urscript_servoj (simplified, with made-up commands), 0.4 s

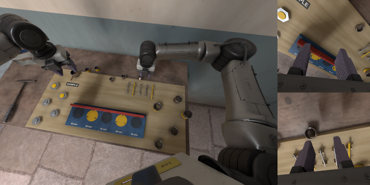R joints 84 39 -94 106 84 -85 96, 502 -160 79, -1 -1 -100, -49 -87 1, 39. L joints 107 39 -102 95 103 -88 55, 556 205 224, 0 0 -100, 2 -100 0, 50. Torso joints 313. Base. Head -19 69. Camera 213 -18 587, 34 -12 -93, -33 -95 0
right: servoj([1.4725, 0.6802, -1.6382, 1.8436, 1.4667, -1.4753, 1.6815])
right: rq_move(150)
left: servoj([1.8597, 0.6865, -1.7821, 1.6494, 1.7901, -1.5297, 0.9519])
left: rq_move(118)
set_torso([0.313])
set_base([0.000, 0.000, 0.0000])
set_head([-0.3311, 1.2012])

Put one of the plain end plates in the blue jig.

right: servoj([1.4469, 0.6058, -1.6487, 1.7729, 1.4361, -1.4535, 1.6727])
left: servoj([1.7836, 0.9201, -1.8319, 1.7095, 1.6866, -1.4646, 0.7919])
